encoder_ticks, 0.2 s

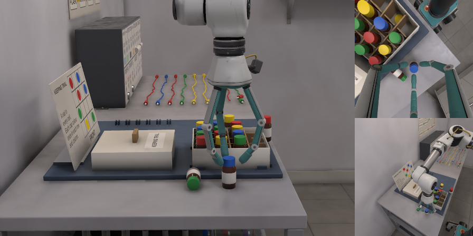R joints 114 2 -114 93 -71 67 155, 422 148 63, 0 0 -100, -32 95 0, 38, tips 0 -25 199, 22 12 199, -22 13 199. Torso joints 287. Base. Camera 422 1151 403, 10 -96 -25, -100 -9 -2
3343,2066,751,3105,1238,2811,3811,38,0,-25,199,22,12,199,-22,13,199,287,0,0,2048

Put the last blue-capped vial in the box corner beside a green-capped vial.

3343,2066,751,3105,1238,2811,3811,32,0,-21,199,20,11,199,-18,11,199,287,0,0,2048
